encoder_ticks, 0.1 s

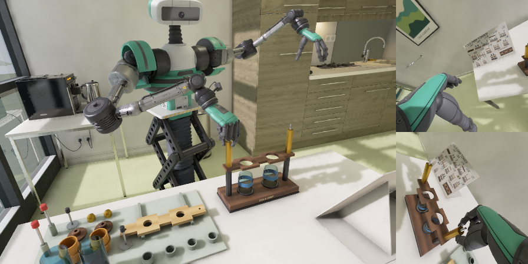R joints 50 48 -52 122 40 -80 45, 473 -114 988, 2 0 -100, 97 26 2, 7, tips 13 32 125, 19 63 126, 6 45 70, -10 42 62, -21 41 56. L joints 88 98 -56 103 93 -81 6, 410 489 1205, 0 0 -100, -100 1 0, 96, tips 15 12 123, 21 -106 124, 4 -106 125, -13 -107 122, -28 -104 102. Torso joints 308. Base. Camera 952 -597 1309, -74 55 -38, 62 79 -5
2622,2590,1456,3438,2505,1139,2558,7,13,32,125,19,63,126,6,45,70,-10,42,62,-21,41,56,3048,3159,1408,3221,3111,1130,2120,96,15,12,123,21,-106,124,4,-106,125,-13,-107,122,-28,-104,102,308,0,0,2048

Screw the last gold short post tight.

2622,2590,1456,3439,2504,1138,2559,0,21,51,118,18,44,119,6,45,69,-10,42,61,-22,41,55,3048,3160,1408,3221,3112,1131,2119,96,15,12,123,21,-106,124,4,-106,125,-13,-107,122,-28,-104,102,308,0,0,2048
